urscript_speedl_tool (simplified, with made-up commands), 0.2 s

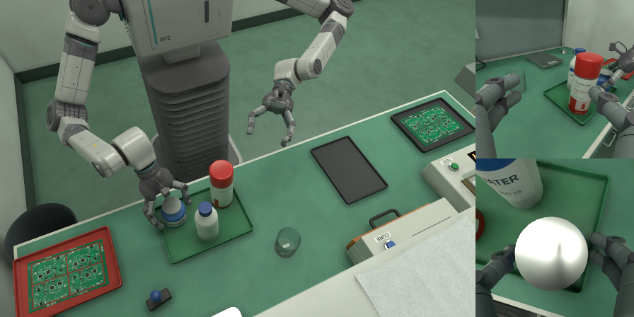R -158 842 381, 33 88 -34, -74 2 -67, 84, tips 0 -51 146, 12 50 147, -12 50 146. L 105 706 556, -31 15 -94, -95 0 32, 82, tips 0 50 145, 12 -49 147, -12 -49 147. Camera 886, 3 83 56, 100 -3 0

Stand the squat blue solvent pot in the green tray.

right: speedl(in_tool([0.006, -0.002, -0.157, 0.00, 0.00, 0.00]), a=5)
right: rq_move(62)
right: set_thumb([0.000, -0.039, 0.000])
right: set_index([0.000, 0.038, 0.000])
right: set_middle([0.000, 0.038, 0.000])
left: speedl(in_tool([0.000, 0.000, 0.000, 0.00, 0.00, 0.00]), a=5)
left: rq_move(88)
left: set_thumb([0.000, 0.000, 0.000])
left: set_index([0.000, 0.000, 0.000])
left: set_middle([0.000, 0.000, 0.000])
